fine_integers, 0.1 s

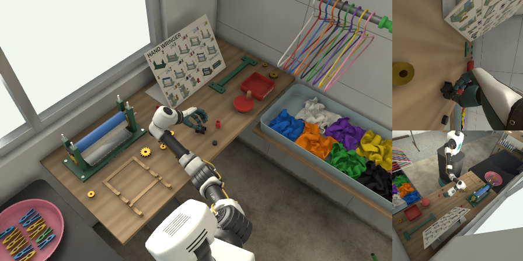R 396 -659 40, -69 -16 -70, 23 -97 0, 12, tips 20 40 124, 22 61 124, 4 74 125, -13 74 122, -27 76 109. Base. Camera -35 236 1255, 28 -56 -78, -89 -45 0
39630,-65937,4050,28026,3222,-11713,1212,2025,4007,12439,2163,6055,12402,431,7384,12506,-1287,7419,12180,-2707,7580,10901,0,0,0

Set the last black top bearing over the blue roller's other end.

39670,-65893,6421,27988,3350,-11713,0,2176,5057,12083,2107,5347,12206,429,7367,12501,-1289,7403,12176,-2719,7646,10929,3,-19,-1
